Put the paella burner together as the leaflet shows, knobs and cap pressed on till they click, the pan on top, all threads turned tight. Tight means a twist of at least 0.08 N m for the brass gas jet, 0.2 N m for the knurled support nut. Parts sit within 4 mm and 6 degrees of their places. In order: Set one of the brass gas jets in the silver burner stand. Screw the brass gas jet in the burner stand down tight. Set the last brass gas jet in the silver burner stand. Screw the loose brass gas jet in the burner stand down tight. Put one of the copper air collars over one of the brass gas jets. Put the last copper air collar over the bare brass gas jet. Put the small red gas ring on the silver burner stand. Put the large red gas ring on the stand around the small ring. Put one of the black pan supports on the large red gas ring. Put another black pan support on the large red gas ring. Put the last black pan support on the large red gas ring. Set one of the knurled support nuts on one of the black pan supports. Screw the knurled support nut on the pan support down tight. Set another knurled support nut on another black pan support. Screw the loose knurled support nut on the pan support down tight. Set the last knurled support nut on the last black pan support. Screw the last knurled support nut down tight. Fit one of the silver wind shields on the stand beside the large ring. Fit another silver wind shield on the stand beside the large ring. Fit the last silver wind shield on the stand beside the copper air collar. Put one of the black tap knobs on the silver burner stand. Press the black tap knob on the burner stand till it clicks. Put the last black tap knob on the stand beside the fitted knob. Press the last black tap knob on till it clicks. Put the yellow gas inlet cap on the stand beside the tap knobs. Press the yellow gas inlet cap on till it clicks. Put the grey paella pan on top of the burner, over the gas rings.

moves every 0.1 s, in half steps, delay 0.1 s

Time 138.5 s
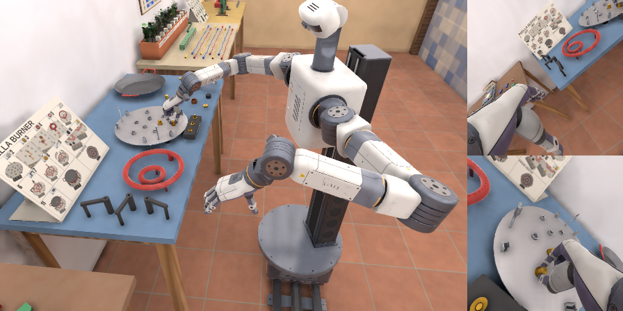C539 R424691558500600499400500504002t512534624i516558625m507544563r490541557l478541552e507644615 L498647383500600500598500481096t515512623i521394624m504394625r487393622l472396602e600617360

R500500500500550500500
Rt511518494
hold
hold
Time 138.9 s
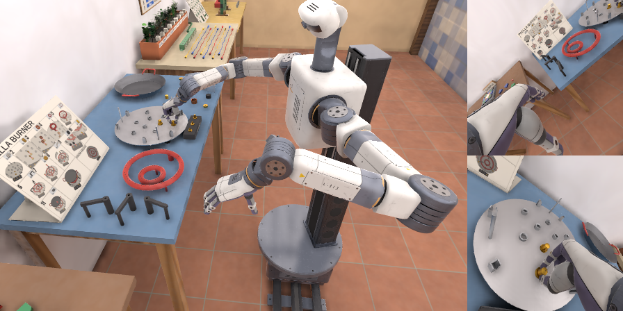C539 R424691558500600499405500531002t510534624i517557625m507545562r490543556l478542551e505646612 L498647383500600500598500481096t515512623i521394624m504394625r487393622l472396602e600617360

hold
R502500501501534498500t512519494i501486494e480500480
R502500501501562498500
R501500496500552500500
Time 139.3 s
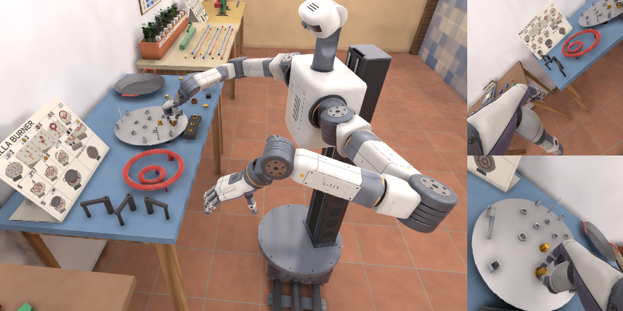C539 R424691559500600499410500544002t512535624i516557625m507545562r490543556l478542551e502646609 L498647383500600500598500481096t515512623i521394624m504394625r487393622l472396602e600617360

R498500493500522500500
hold
Rt511518494
hold
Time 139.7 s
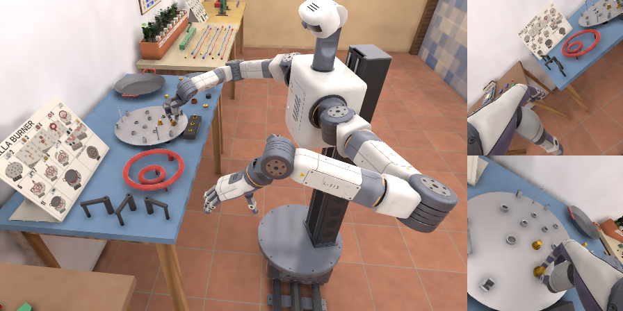C539 R424691559500600500419500558001t512535624i516557624m507545562r490543556l478542551e500647607 L499647383500600500598500481096t515512623i521394624m504394625r487393622l472396602e600617360

R498500499500500500500
Rt512518493i502487495
hold
R496500495
hold
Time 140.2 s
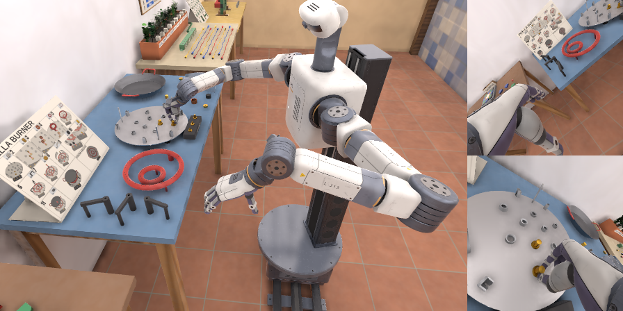C539 R425691559500600500419500558000t516536624i516556624m507545562r490543556l478542551e500647607 L499646383500600500598500481096t515512623i521394624m504394625r487393622l472396602e600617360

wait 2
Rt505510497i501492497
Rt501502500i500499500
Rt500498500i500502500
Rt501497500i500504500
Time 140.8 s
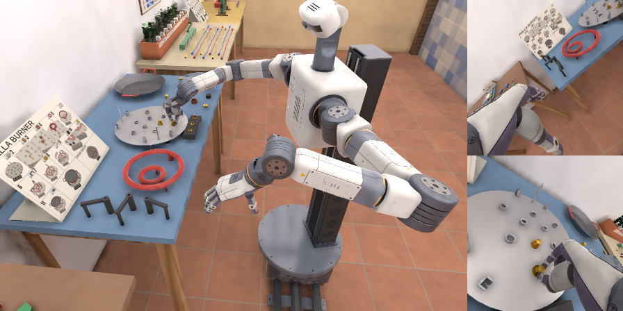C539 R425691559500600500419500558003t514534624i516558625m507545562r490543556l478542551e500647607 L499647383500600500598500481096t515512623i521394624m504394625r487393622l472396602e600617360

Rt502492500i500508500m500500502r500499501l500499501
Rt502492500i499510500m500497504r500499502
Rt501493500i499507501m500499505r500498506l501498505
Rt499497500m500498508r500499504l501499503
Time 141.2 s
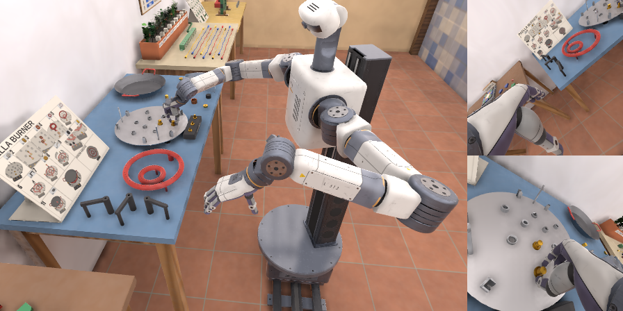C539 R424691558500600500419500558016t516525624i515568625m507544567r490541560l478540554e500647607 L498647383500600500598500481096t515512623i521394624m504394625r487393622l472396602e600617360

Rm500500506l501499506
Rt500501500m500500502r500498503
Rt500501500m499500502r500498503l500499504
Rm499500502r500499503l500500502
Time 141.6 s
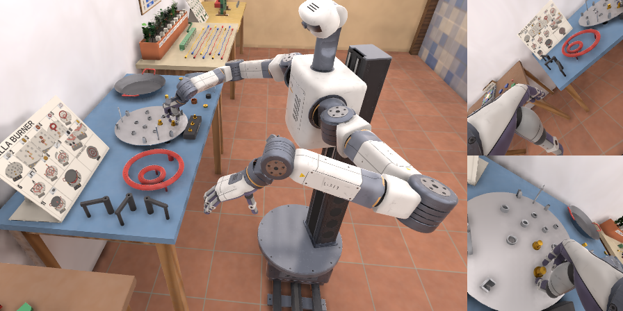C539 R424691558500600500419500558015t515526624i515568626m506543572r490539563l479539559e500647607 L498647383500600500598500481096t515512623i521394624m504394625r487393622l472396602e600617360

Rl500500501
R500498500t500496500i500503500m500501502r500501501
R500478497498500499500t500490500i500510500r500501501
R498448496r500501501
R500420503
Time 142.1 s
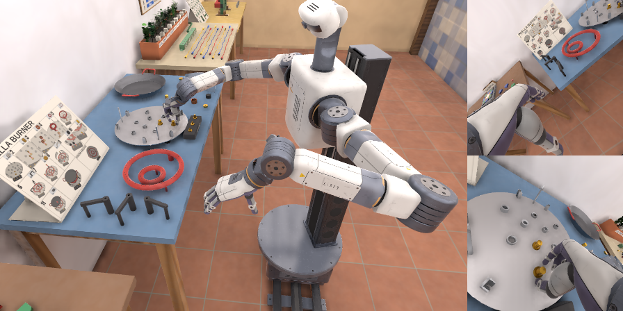C539 R424688558500600499419501558025t515520624i515575626m506544574r490540565l478539559e499645607 L498647383500600500598500481096t515512623i521394624m504394625r487393622l472396602e600617360

R505406516500498500500r500500501
R510412546500494500500
R516432578500490500500
R522462600500488500500e564464571
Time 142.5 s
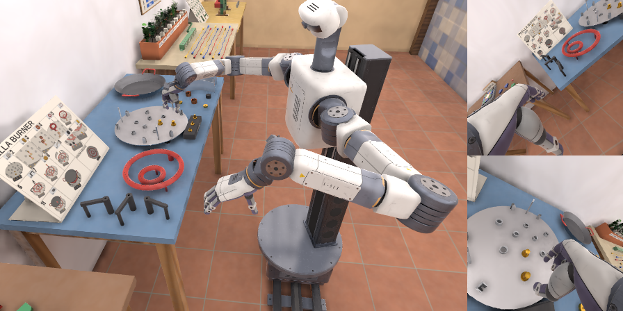C539 R426670566500600499417501555030t515516624i515578626m506544574r490540566l478539559e503639613 L498647383500600500598500481096t515512623i521394624m504394625r487393622l472396602e600617360

R526482608500488500500
R528500609500488500500
R526508608500488500500
R526512608500488500500
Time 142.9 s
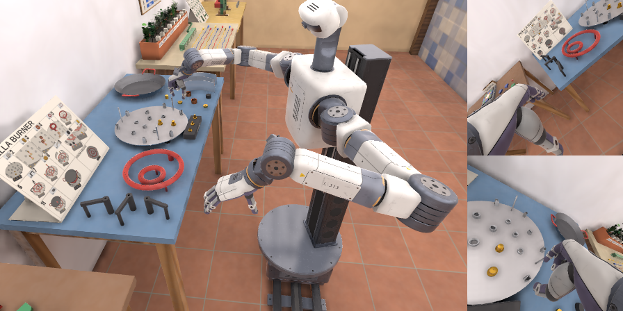C539 R432668588500600499412501548030t515516624i515578626m506544574r490540566l478539559e520633626 L498647383500600500598500481096t515512623i521394624m504394625r487393622l472396602e600617360

R526512611500488500500
R526516611500488500500
R525520609500488500500
R523538598500490500500
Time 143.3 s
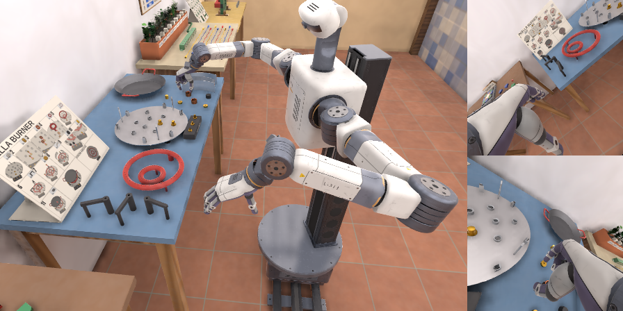C539 R437671608500600499409501541030t515516624i515578626m506544574r490540566l478539559e536626634 L498647383500600500598500481096t515512623i521394624m504394625r487393622l472396602e600617360

R521556589500490500500
R514566561
R507564533500496500500
R503544510
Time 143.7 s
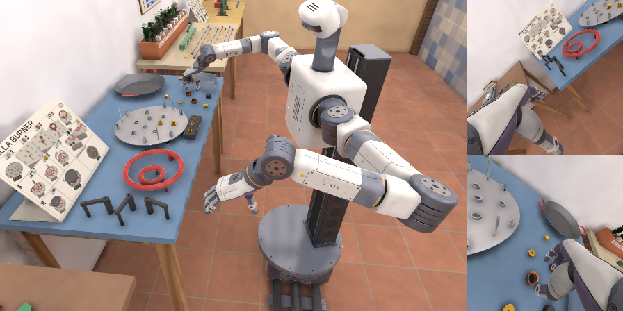C539 R441683623501600499406501535030t515516624i515578626m506544574r490540566l478539559e543622636 L498647383500600500598500481096t515512623i521394624m504394625r487393622l472396602e600617360

R500520503
hold
hold
R502518501502502501500
